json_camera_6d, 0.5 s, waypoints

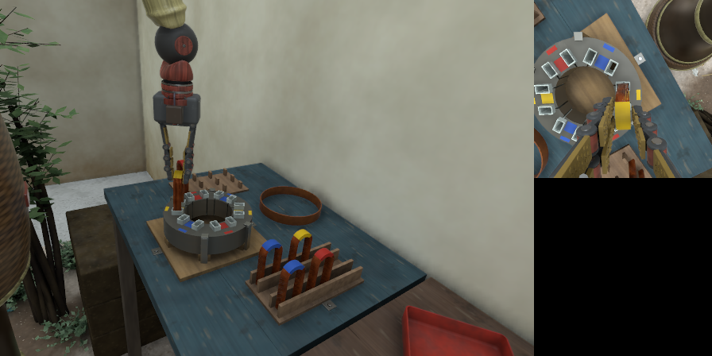R -205 -14 758, -10 90 42, -99 -6 -11, 23. Base. Camera 509, 10 -90 -42
{"arm": {"position": [-0.205, -0.014, 0.758], "rotation": [0.077, 0.424, -0.902, -0.992, -0.057, -0.111], "gripper": 0.023}, "base": [0.000, 0.000, 0.000]}

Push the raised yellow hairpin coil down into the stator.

{"arm": {"position": [-0.204, -0.032, 0.750], "rotation": [0.078, 0.424, -0.902, -0.992, -0.057, -0.112], "gripper": 0.025}, "base": [0.000, 0.000, 0.000]}
